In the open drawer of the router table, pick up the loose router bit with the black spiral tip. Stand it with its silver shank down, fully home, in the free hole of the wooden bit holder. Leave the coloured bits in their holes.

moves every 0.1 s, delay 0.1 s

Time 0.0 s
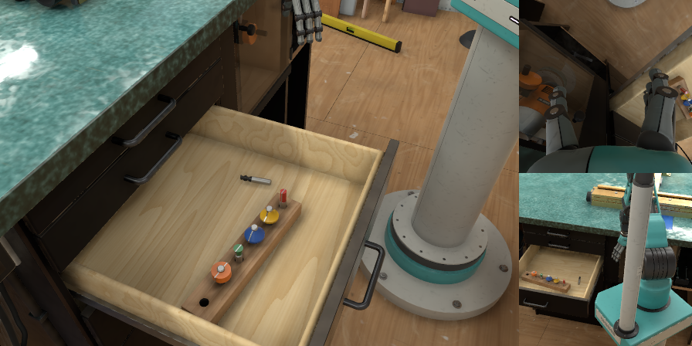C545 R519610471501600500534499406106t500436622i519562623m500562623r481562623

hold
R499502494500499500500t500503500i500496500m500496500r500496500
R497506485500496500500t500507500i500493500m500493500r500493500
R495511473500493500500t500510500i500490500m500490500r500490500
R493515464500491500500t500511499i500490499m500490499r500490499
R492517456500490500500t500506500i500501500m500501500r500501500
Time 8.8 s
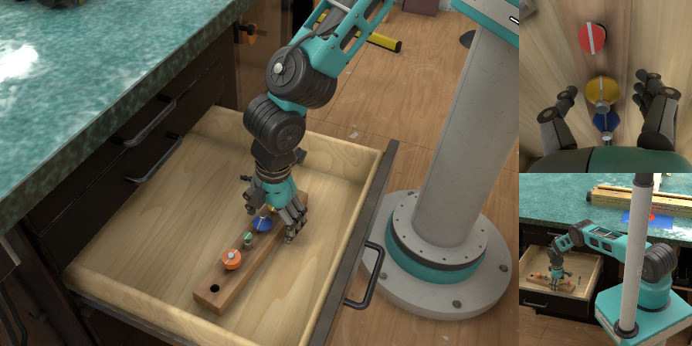C545 R504663383500600500583500444078t500453622i519546623m500545623r481546623

R500476500
R501472500
R500470500
R500471500
R500477500
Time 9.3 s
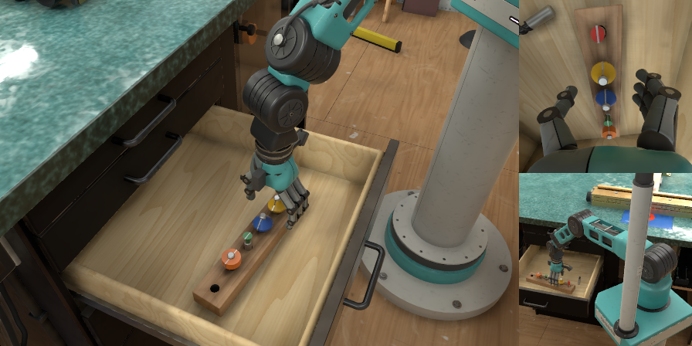C545 R504651383500600500583500444078t500453622i519546623m500545623r481546623

R500484500
R500492500
R500496500
hold
hold
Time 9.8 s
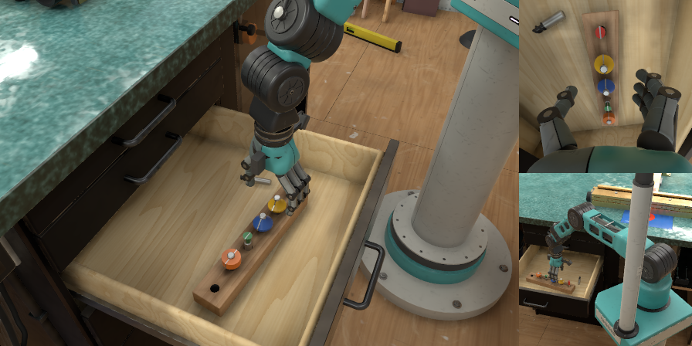C545 R504643383500600500583500444078t500453622i519546623m500545623r481546623

hold
Rt500499500i500502500m500501500r500503500
Rt500495501i500513499m500506501r500513499
Rt500489501i500525495m500511501r500525495
Rt500488501i500531490m500514500r500534487
Rt500489500i500525488m500511499r500524489
Rt500492499i500515491r500515491
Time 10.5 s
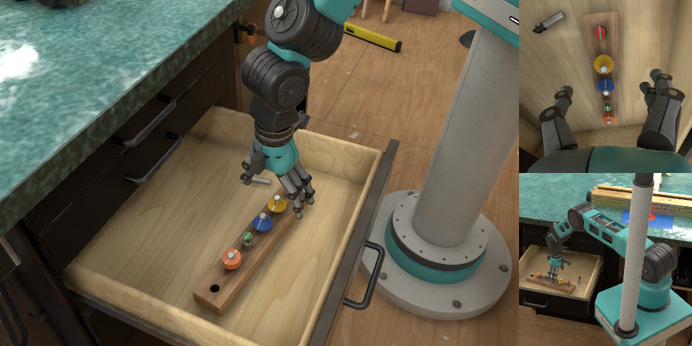C545 R504643383500600500583500444101t500442623i519573618m500558624r481574617

Ri500508494
Rm500501500
Ri500504497r500503498
R499500503500503500500t500503500m500496500r500503498
R497501507500509500500t500507500m500492500
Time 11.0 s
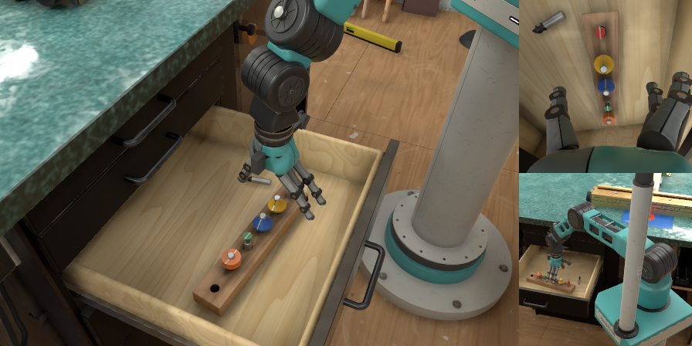C545 R504643383500600500583500444106t500436622i519585609m500563623r481585610

R495501510499515500500t500510500m500490500r500501499
R495501511499518500500t500510499m500490499
R495501512500519500500t500509499m500490499
R494502513500519500500t500508499m500489498
R494502513500519500500t500506499m500489494
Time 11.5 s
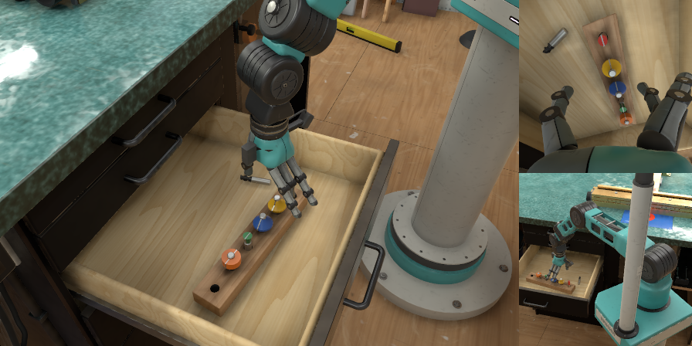C545 R502644389500600500563500423083t500449622i519586608m500547623r481586608

R495502512500519500500t500506499m500489491
R495502513500519500500t500507497m500490488
R494502513499519500500t500508494m500490491
R494502513499519500500t500509491m500490495
R494503513500519500500t500509489m500489498
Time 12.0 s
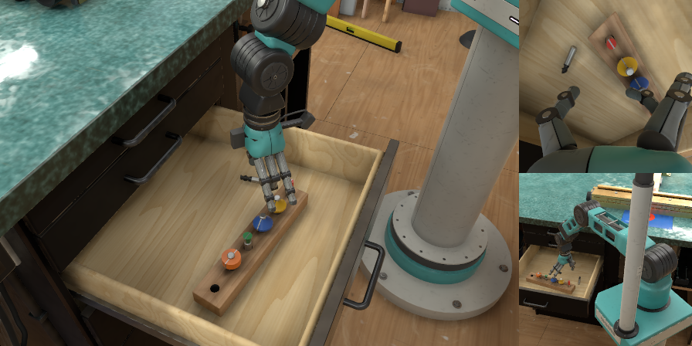C545 R499645395500600499533499405055t500459619i519586608m500529610r481586608

R494503513500519500500t500510490m500494499
R494504513500519500500t500508494m500495500
R494504514499519500500t500507497m500496500
R494505513499519500500t500506500
R494506513500518500500t500507501
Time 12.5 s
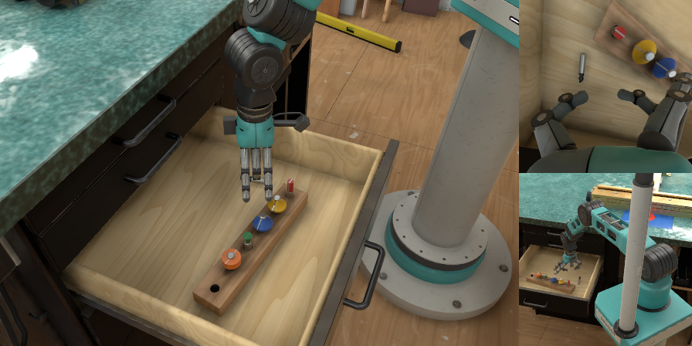C545 R496646402500600499501499400034t500471607i519586608m500521609r481586608

R494509513500516500500t500503501
R495511512500512500500t500506498i500499501m500492496r500498502
R496513510500506500500t500500499i500499500m500499500r500500501
R496515509500502500500t500503500i500499500m500501501
R496516509500501500500t500504499i500499501m500496499r500499501
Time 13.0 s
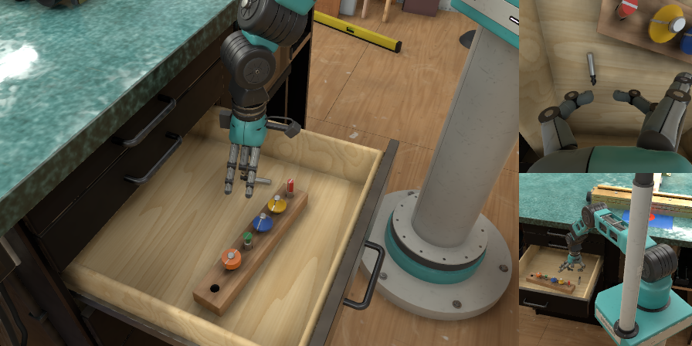C545 R493652409500600499476499403023t500478607i519585609m500516608r481586609

R497518509500501500500t500502501i500501499m500502501r500501499
R496519509500501500500
R496518509500501500500r500501499
R497516509500501500500i500501499r500501499
R498512506
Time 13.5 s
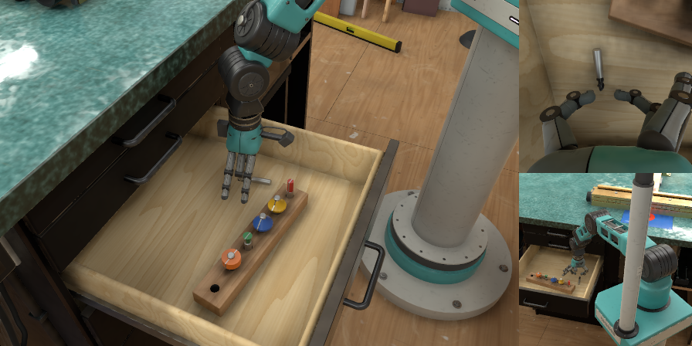C545 R492661414500600499474499403023t500480608i519585609m500518609r481585610

R499507503r500502498
hold
R499500500
hold
hold
hold
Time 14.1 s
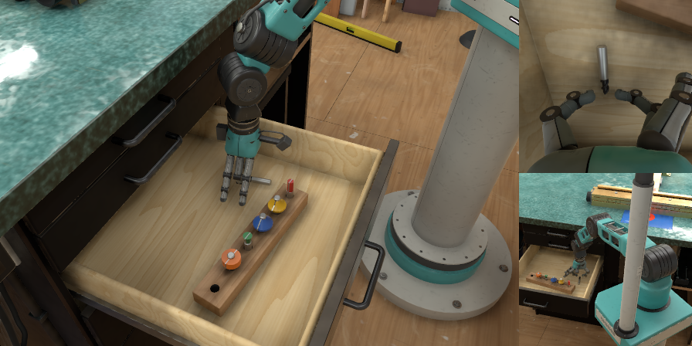C545 R491664415500600499474499403024t500480608i519586608m500518609r481585610

R500503500500501500500
R499505500
R499507500
R499507500
R499508500
R500508500
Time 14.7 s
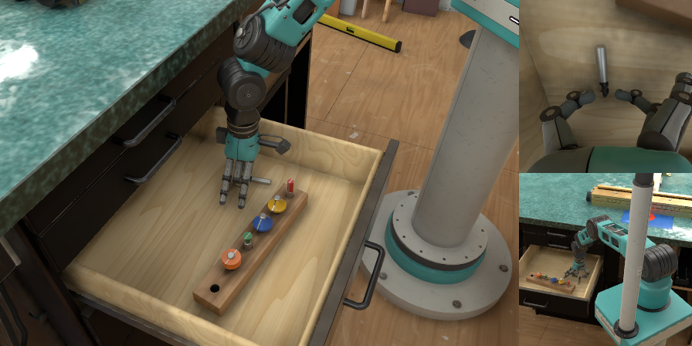C545 R491667415500600499473499404024t500480608i519586608m500518609r481585610

R500506500
R500505500
hold
hold
Rt500502500m500498500
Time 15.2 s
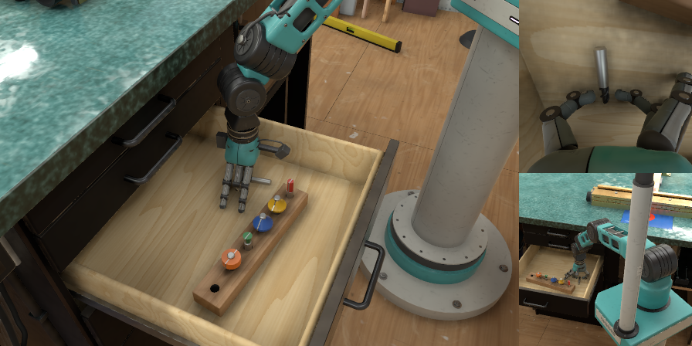C545 R491669415500600499473499404023t500480608i519586608m500518609r481585610

Rt500505500m500495500
hold
Rm500495500
Rt500503500m500495500
Rt500503500m500495500
Rt500503500m500495500
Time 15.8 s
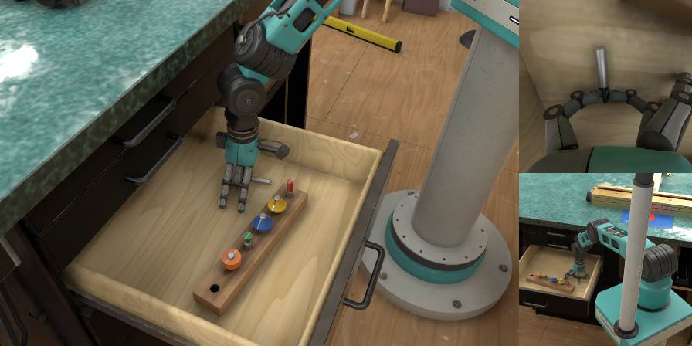C545 R491669415500600499473499404012t500484607i519586608m500511609r481585610

Rt500503500m500495500
Rt500499500m500499499r500501499
Rt500501498i500498502m500496497r500499500
Rt500502498i500496504m500495496r500496503
Rt500504499i500495504r500495504
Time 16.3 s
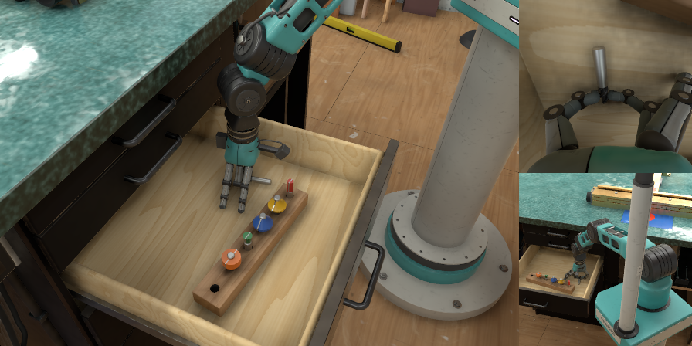C545 R491669415500600499473499404009t500485607i519585609m500509608r481584611

R500501500i500495504m500495498r500494504
Ri500495504
Ri500495504r500495504
Ri500495504r500495504
hold
Ri500495504
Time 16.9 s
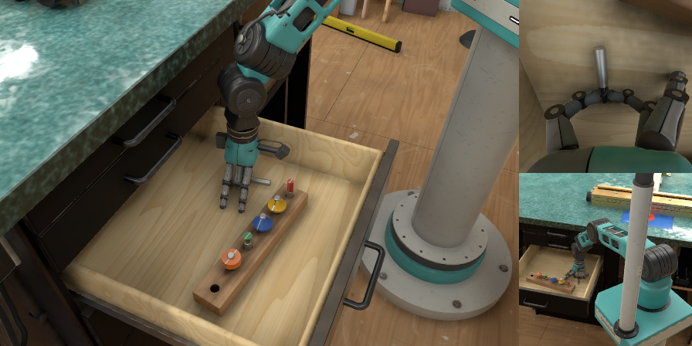C545 R490669414499600498474497404008t500486607i519581613m500509609r481581613

R501500502
R502497502
R502494501
R503492500
R503490499
R503489499
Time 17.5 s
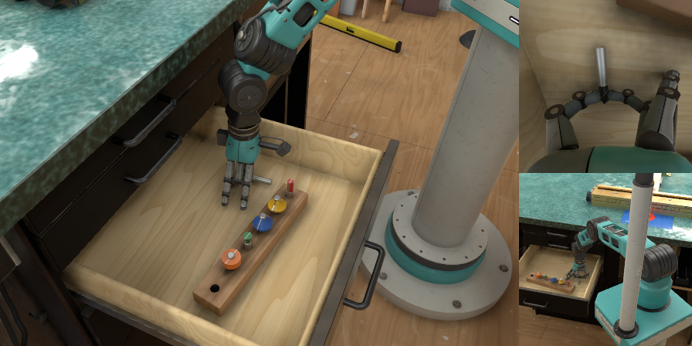C545 R491667415500600499473499404008t500486607i519577616m500509609r481576617

R504490499
R504491498
R504494499
hold
R501499500
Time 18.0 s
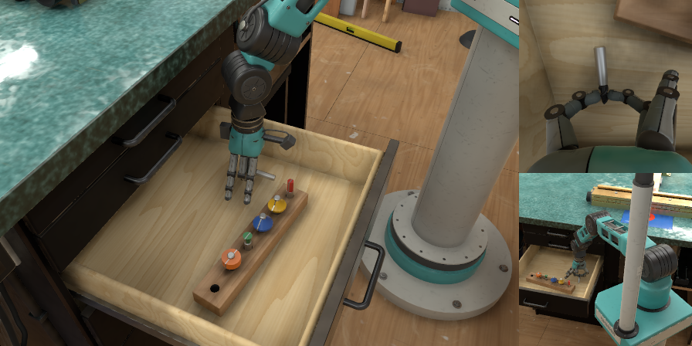C545 R493662414500600499473499404008t500486607i519577616m500509609r481576617

hold
hold
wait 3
Rm500495498
Rt500502499r500501500
hold
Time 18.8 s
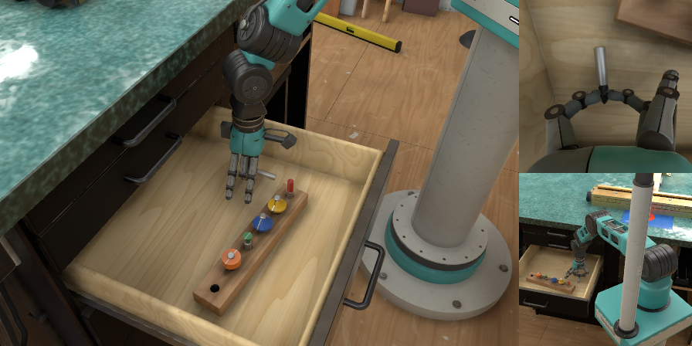C545 R493662414500600499473499404008t500486607i519577616m500509609r481576617

hold
Ri500501499m500496498r500502499
hold
Rr500503498
Ri500503498
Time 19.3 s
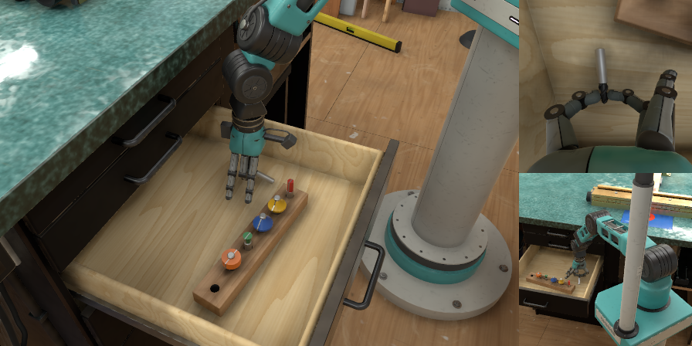C545 R493662414500600499473499404008t500486607i519575617m500509609r481577616

hold
Ri500504497r500501499
Rm500495497r500501499
Rt500504497i500501499m500492495r500500499
Rt500505497i500499500m500491495r500499500
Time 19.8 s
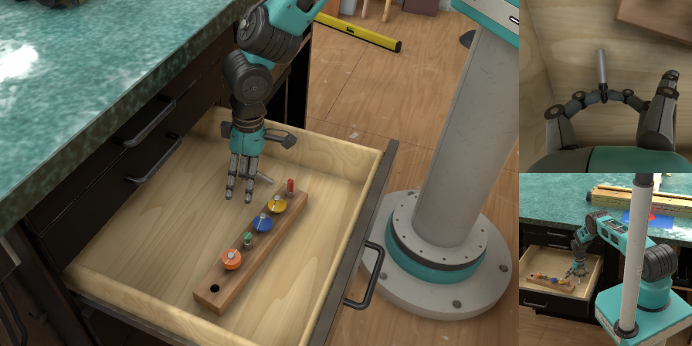C545 R493662414500600499473499404008t500486607i519577616m500509609r481577616

Rt500506497m500490495
R500498500i500499500r500501500
R499490498499500501500r500501499
R499480496499499502500
R499469495499498502500
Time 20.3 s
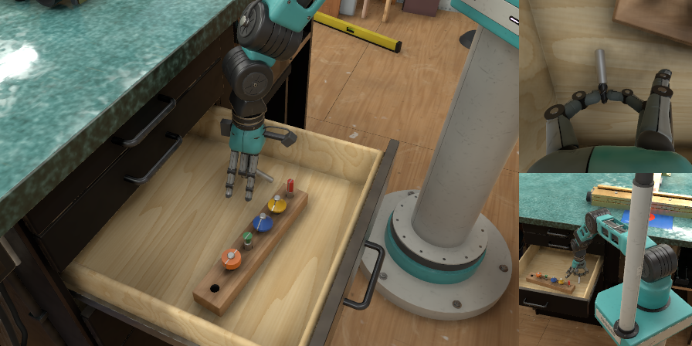C545 R493658413498600498474498404007t500486607i519571620m500508609r481574618

R499463492499498502500r500497502
R498465486498496505500
R498472478497493508500
R497481469495490513500
R496487461494488516500
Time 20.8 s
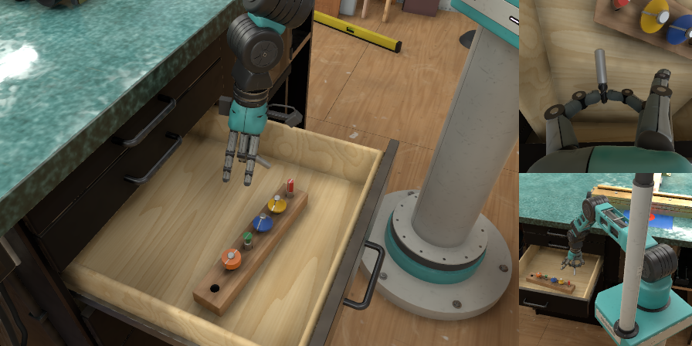C545 R492643404486599492485490402007t500486607i519571620m500508609r481571620

R495491456494486518500
R495492455494486519500
R495493456494486519500
R495493456494486519500
R495493456496488520500
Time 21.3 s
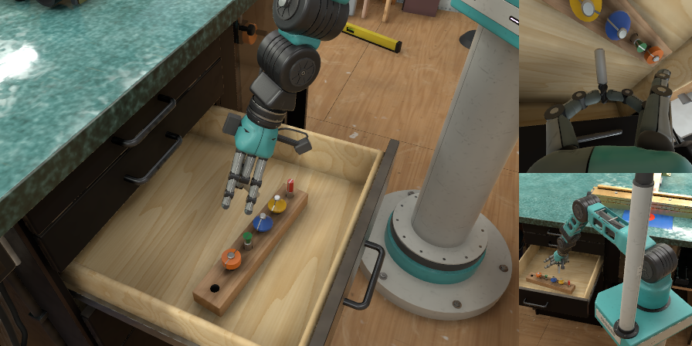C545 R488638380458587475515480403006t500486607i519571620m500508609r481571620

R495493456497489522500
R496493456498489522500
R496493457498490522500
R496493458499490522500
R495496461499490521500
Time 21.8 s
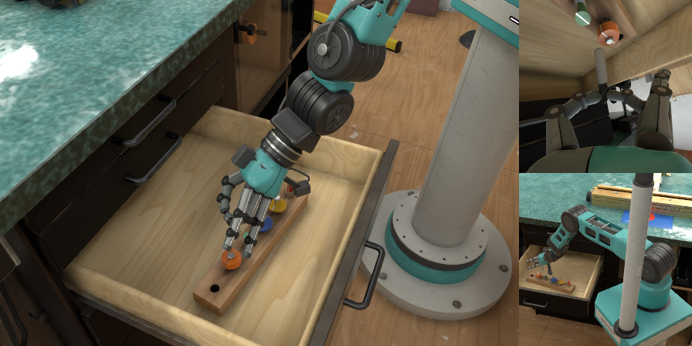C545 R485635359435567463538487409006t500486607i519571620m500508609r481571620

R494503469499493516500
R493511478499495511500
R491519486499497506500
R489525491500499503500
R491524494500500502500
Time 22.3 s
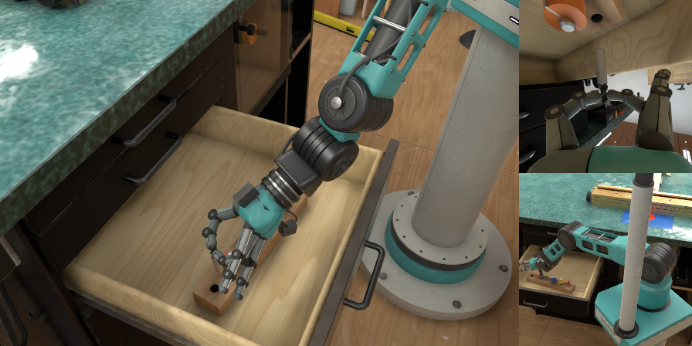C545 R479641346426551456549496413006t500486607i519571620m500508609r481571620

R493518496500500502500
R496510498
R498504499
hold
hold
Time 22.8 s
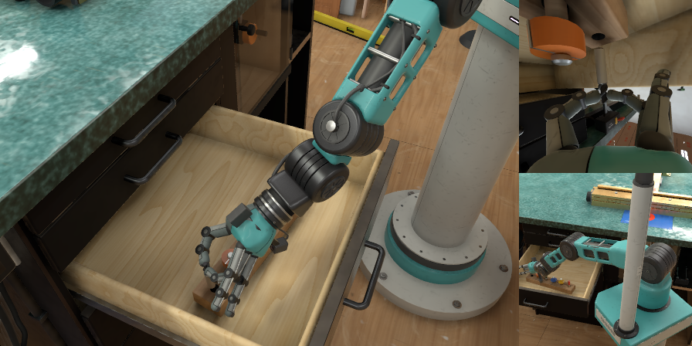C545 R477646345425550456550497413006t500486607i519571620m500508609r481571620

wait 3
R501502501
R502504501499499501500
R503506502
R502506502
R501505500
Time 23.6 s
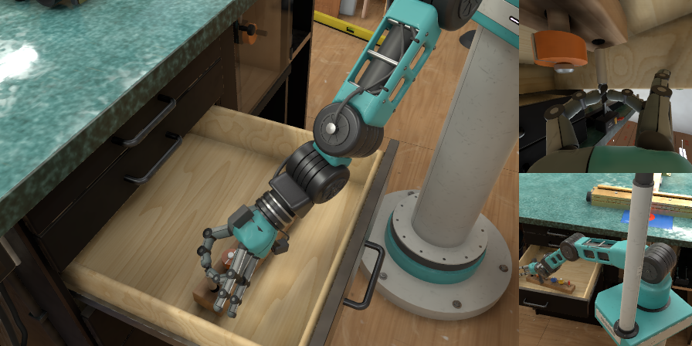C545 R478648345425549455550497414006t500486607i519571620m500508609r481571620

R500505500
R501506500
R500506500
R500506500
R500507500
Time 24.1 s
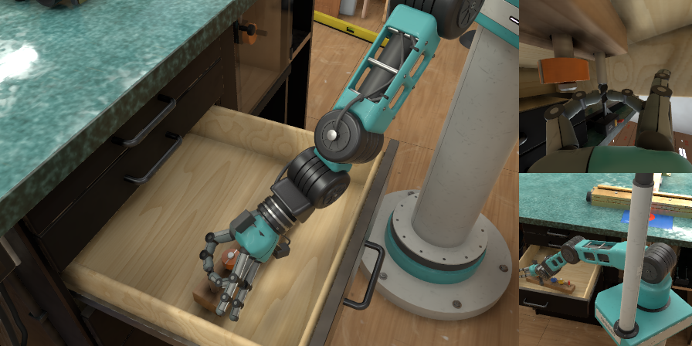C545 R479651345425549455550497414006t500486607i519571620m500508609r481571620

R500507500
R501507501
R500506500
R500507500
hold
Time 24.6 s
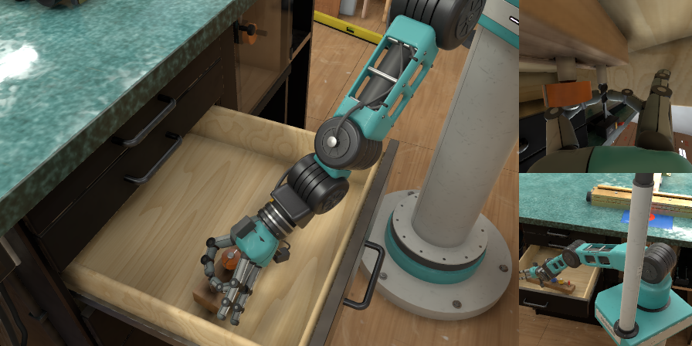C545 R479655345425549455550497414006t500486607i519571620m500508609r481571620

hold
hold
Rt500503499i500502499m500495498
Rt500500501i500501500m500499500
Rt500499500m500501500
hold
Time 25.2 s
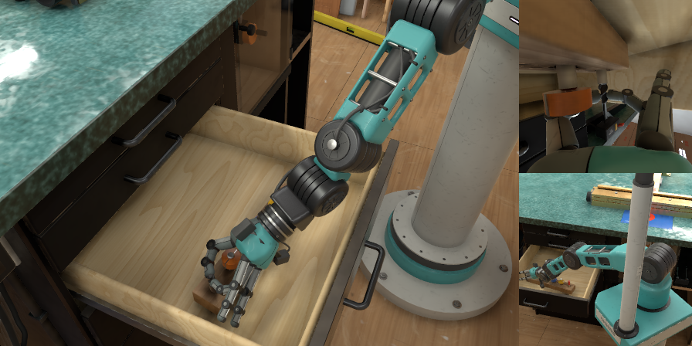C545 R479655345425549455550497414008t500486608i519571620m500509610r481571620

Rt500499499i500499500m500501499
Rt500498499i500501500m500501499r500501499
Rt500495500i500503498m500506500r500504498
Rt500494501i500509494m500508500r500508494
Rt500497500i500510493m500506500r500509494
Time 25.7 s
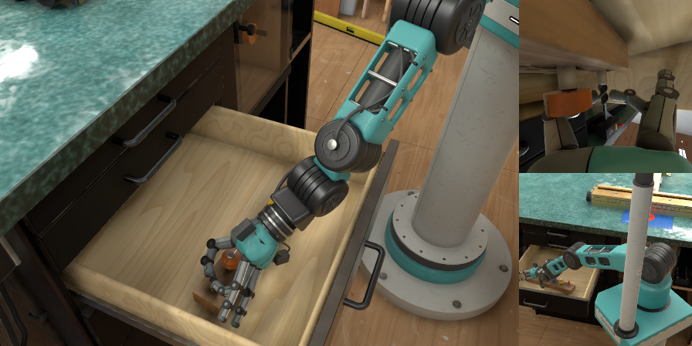C545 R479655345425549455550497414017t500482607i519574618m500514609r481574618

Rt500499500i500509493m500503500r500508494
Rt500502500i500508493r500508493
Ri500506495r500504496
Rr500505496
hold
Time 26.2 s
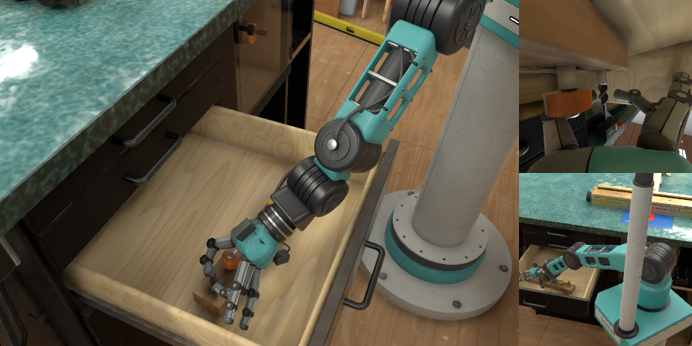C545 R479655345425549455550497414020t500482607i519585610m500517609r481581613

hold
hold
R501500501t500499500
R504496502t500496500m500504500r500501499
R506491504t500492500m500507500
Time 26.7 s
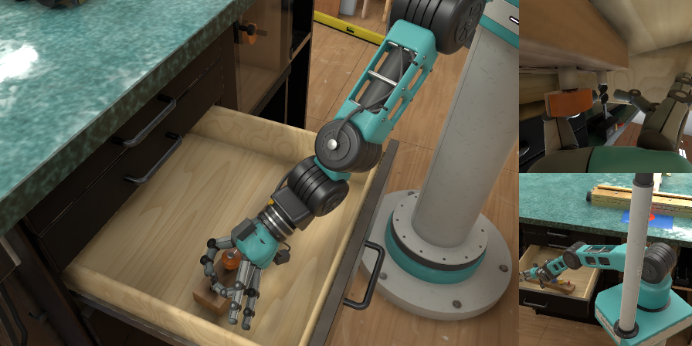C545 R479655346425549455550497414021t500482608i519586609m500517609r481586609

R508488505t500490500m500510500
R509487505t500490501m500509500
R511483506
R512479508
R514476509t500498500
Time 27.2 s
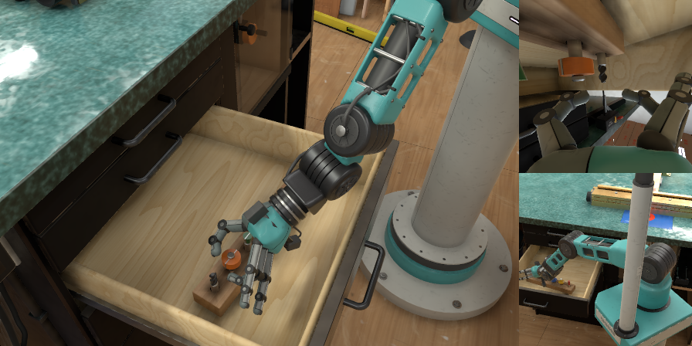C545 R485646349425549455550497414042t500471608i519586609m500528609r481585610

R515475509
R513479507
R509485505
R504492503
R501497501
